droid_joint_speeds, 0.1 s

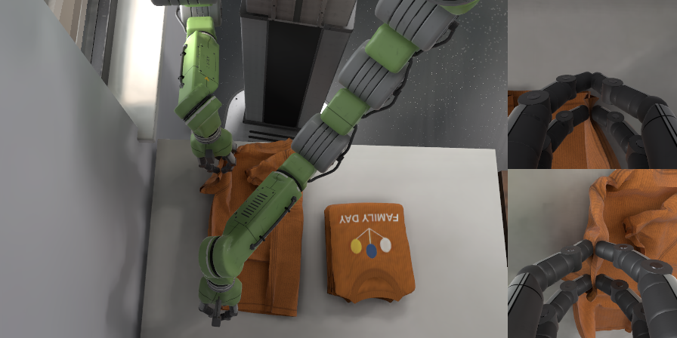R joints -12 -44 29 130 139 130 47, 284 -130 111, 16 14 -98, -18 98 11, 0, tips 20 -5 148, 18 10 148, -18 9 148, -18 -6 149. L joints -31 23 18 57 140 91 -81, 627 -70 77, 43 0 -90, 6 -100 3, 0, tips 19 4 147, 18 -6 148, -18 -9 148, -18 6 148. Torso joints 749. Base. Camera 562 1 1203, -24 -4 -97, -17 99 0

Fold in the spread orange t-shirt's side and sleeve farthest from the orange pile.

[-0.35, 0.01, -0.03, 0.05, 0.07, -0.14, -0.10, 1.00, 0.000, 0.000, 0.000, 0.000, 0.000, 0.000, 0.000, 0.000, 0.000, 0.000, 0.000, 0.000, 0.10, -0.05, 0.03, 0.06, 0.09, 0.07, 0.01, 1.00, 0.000, 0.000, 0.000, 0.000, 0.000, 0.000, 0.000, 0.000, 0.000, 0.000, 0.000, 0.000, 0.000, 0.000, 0.000, 0.00]
